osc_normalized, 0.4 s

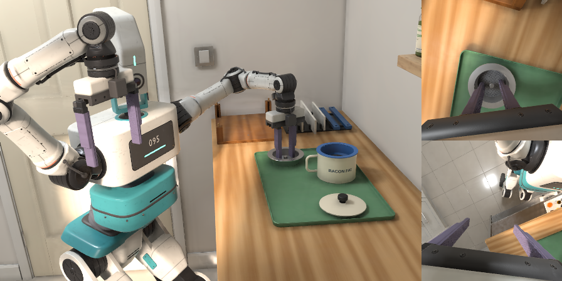R 313 -311 305, 0 0 -100, 0 100 0, 128. L 403 392 28, 0 0 -100, 56 83 0, 42. Base. Camera 992 -942 658, -52 77 -36, 84 54 -7

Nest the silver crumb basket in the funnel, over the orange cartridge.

[0.000, 0.000, 0.000, 0.000, 0.000, 0.000, -1.00, -0.001, -0.001, -0.006, 0.000, 0.000, 0.000, 1.00, 0.000, 0.000, 0.000]
